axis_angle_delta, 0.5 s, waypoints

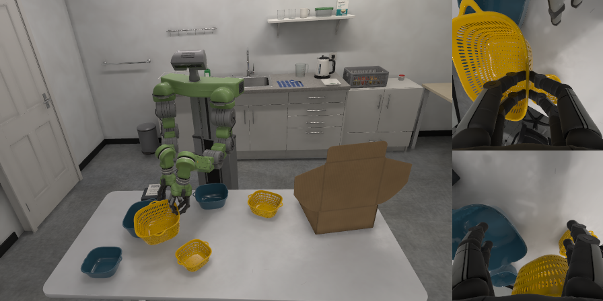R 483 82 165, 17 12 -98, -1 99 12, 126, tips 18 -74 147, 18 74 147, -18 74 147, -18 -74 147. L 596 211 228, 20 -19 -96, -69 66 -28, 0, tips 19 5 145, 18 -7 146, -18 -7 146, -18 6 145. Base. Camera 1422 955 1102, -77 -43 -47, -46 89 -6

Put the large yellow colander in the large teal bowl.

right position: -0.3 -0.1 0.2; rotation: 0.16 -0.99 -0.02 0.2
left position: -0.3 -0.1 0.2; rotation: -0.45 -0.89 0.00 0.2; thumb: 0.0 -2.1 -1.2; index: 0.0 3.3 -2.2; middle: 0.0 3.2 -2.1; ring: 0.0 -2.9 -1.8
base: -6.0 3.3 -11.6
